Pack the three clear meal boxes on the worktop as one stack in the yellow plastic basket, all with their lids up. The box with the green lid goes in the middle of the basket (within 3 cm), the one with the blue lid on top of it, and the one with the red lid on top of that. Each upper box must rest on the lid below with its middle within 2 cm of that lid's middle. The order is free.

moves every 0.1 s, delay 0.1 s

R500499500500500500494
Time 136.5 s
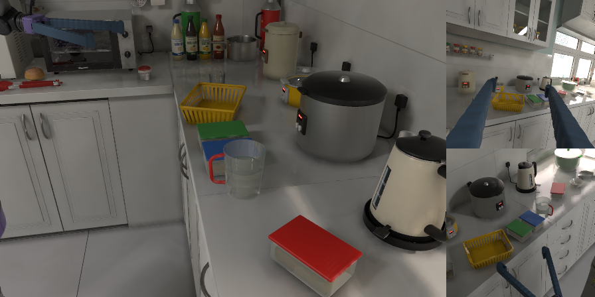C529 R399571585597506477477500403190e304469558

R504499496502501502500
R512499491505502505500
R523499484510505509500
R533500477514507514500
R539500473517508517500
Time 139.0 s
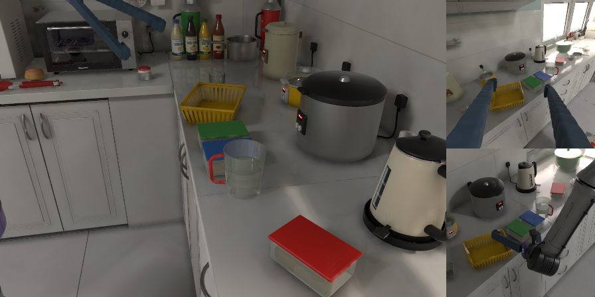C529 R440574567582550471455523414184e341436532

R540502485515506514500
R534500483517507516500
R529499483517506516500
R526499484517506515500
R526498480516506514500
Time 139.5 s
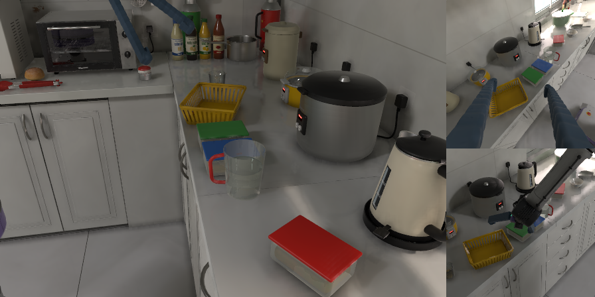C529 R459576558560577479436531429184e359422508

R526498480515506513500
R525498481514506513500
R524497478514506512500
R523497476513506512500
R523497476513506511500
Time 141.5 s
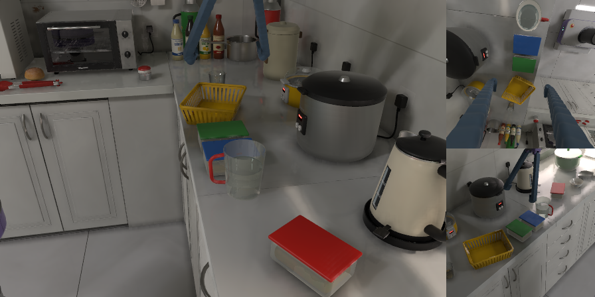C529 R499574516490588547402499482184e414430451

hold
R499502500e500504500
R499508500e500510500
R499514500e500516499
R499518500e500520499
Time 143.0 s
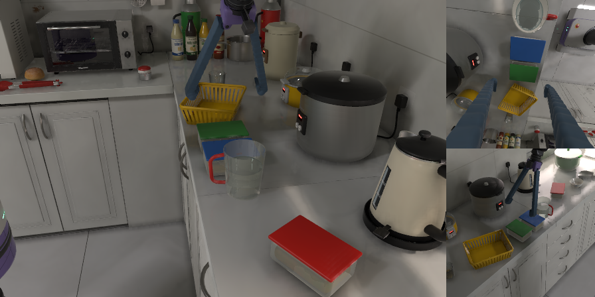C529 R499603516491588547402499482184e415458451

R499518500e500520500
R499517500e500520499
R499518500e500520499
R499518500e500520499
R499518500e500520499
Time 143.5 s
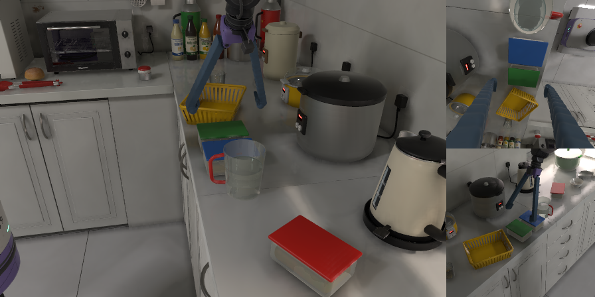C529 R499614516491588547402499482184e415469451

R499516499e499520499
R499512499e498519499
R499507500e499512499
hold
hold
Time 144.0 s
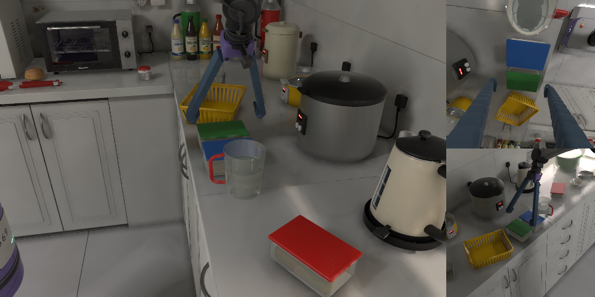C529 R499620516491588547402499482184e414476451

hold
hold
hold
R496508507
R493518514
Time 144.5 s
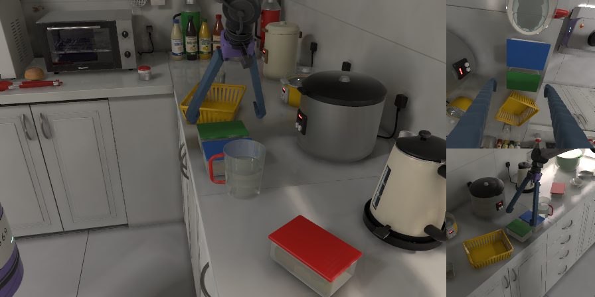C529 R499621517491588547402499482184e415477451

R492525519500499500500
R493526519
R494525516
R495520511
R498509506
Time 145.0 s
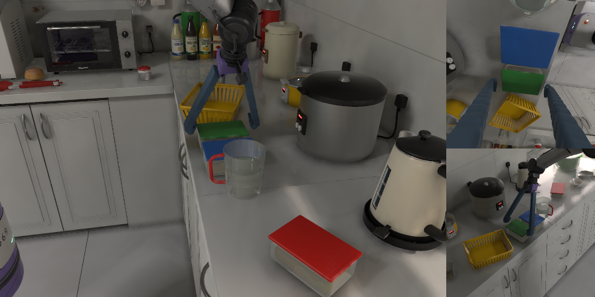C529 R496635526490588547402499481184e419481457

hold
hold
hold
R499498499500500500460
R499498499500500500460
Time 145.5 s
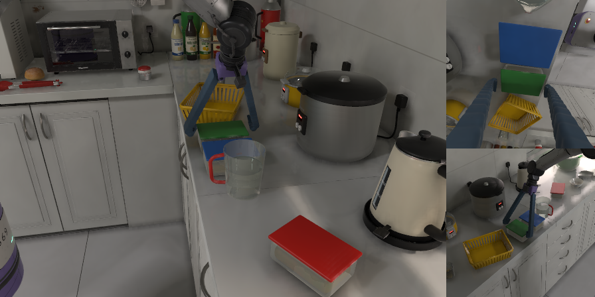C529 R495636527490588547402499481182e419481457

R499498500500500500460
R499499500500500500460
R499499500501500499490
R499499500501500499490
R500497500500500500490
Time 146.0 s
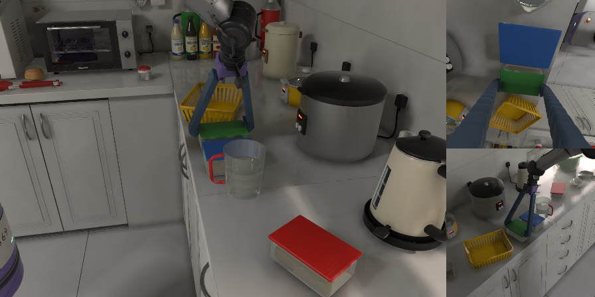C529 R495636527490587548402499481153e419481457

R500484500500501500500
R500468502500503499500
R499453506500509499500
R500449512500515499500
R501459516500518500500
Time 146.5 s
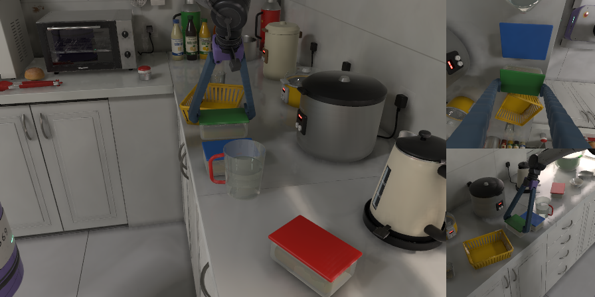C529 R496619529497587549400500494153e408472456

R501472517500518501500
R500484517500518501500
R499487516500518500500
R499488516500518500500
R499489518500519500500
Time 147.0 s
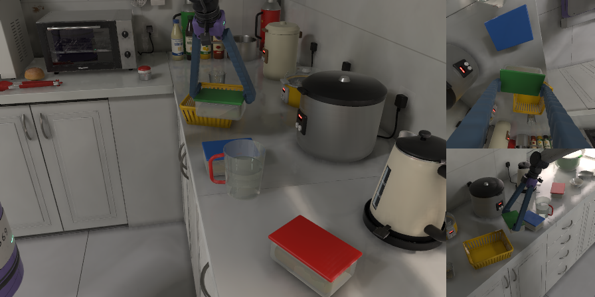C529 R497611539514588546405500530153e393463460

R499491520500519500500
R498492521500518500500
R498493522500518501500
R498495522500517501500
R499495522501516500500
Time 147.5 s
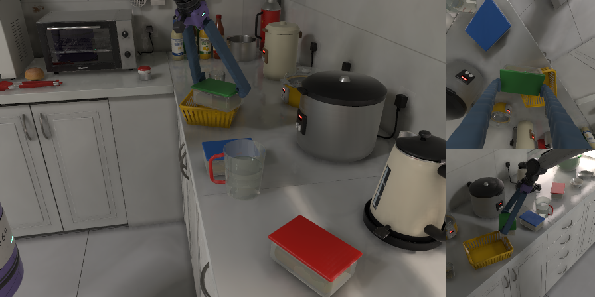C529 R496608551529588537421500561153e383460467

R498495521501514500500
R498496520501514500500
R498497519501514500500
R498497518501513500500
R497497517500513501500
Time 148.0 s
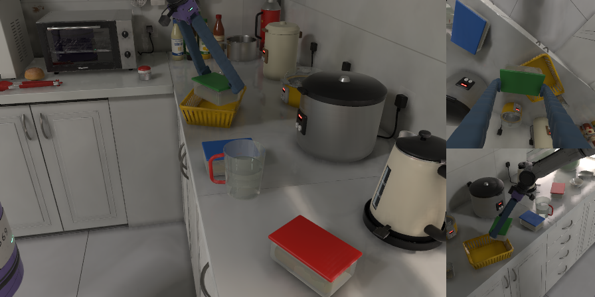C529 R496608562539588529440500580153e379460476

R497499518500514501500
R498499519501515500500
R497499519501516500500
R497500519501517500500
R498501519501518500500
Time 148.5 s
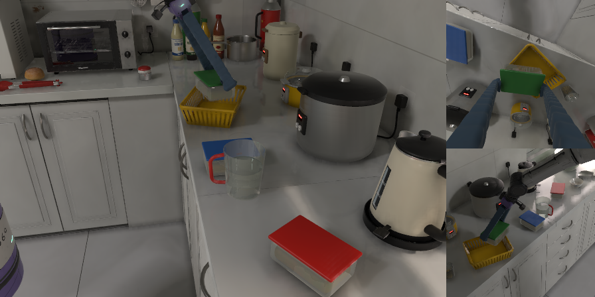C529 R495609572545588516467500594153e379465488

R497500518501518500500
R497501516500519500500
R497502515500519499500
R498502515501518499500
R497502514501518499500
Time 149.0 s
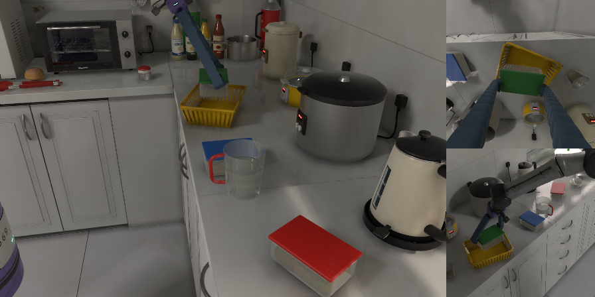C529 R495610581548588498503501600153e381475505

R497502511501515500500
R498502508500511500500
R498499504501506500500
R499498502501502499500
hold
